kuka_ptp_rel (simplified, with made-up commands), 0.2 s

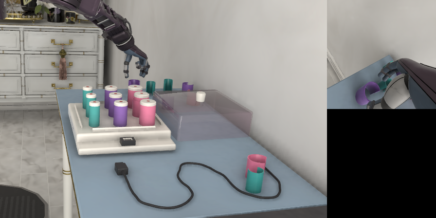R joints 84 43 -110 94 52 -39 53, 564 -134 70, -1 0 -100, 94 35 -1, 51, tips 13 7 105, 20 70 105, 5 71 106, -8 34 55, -18 33 50. Torso joints 659. Base. Camera 249 -1611 418, 27 92 -30, 96 -26 7

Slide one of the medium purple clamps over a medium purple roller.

PTP_REL {A1 -2.68, A2 -0.60, A3 0.41, A4 -1.68, A5 -2.65, A6 1.49, A7 1.09}
GRIP(43.9)
SET_thumb({thumb_x 0.1, thumb_y 1.6, thumb_z 0.0})
SET_index({index_x 0.0, index_y -2.4, index_z 0.0})
SET_middle({middle_x 0.0, middle_y -2.8, middle_z 0.0})
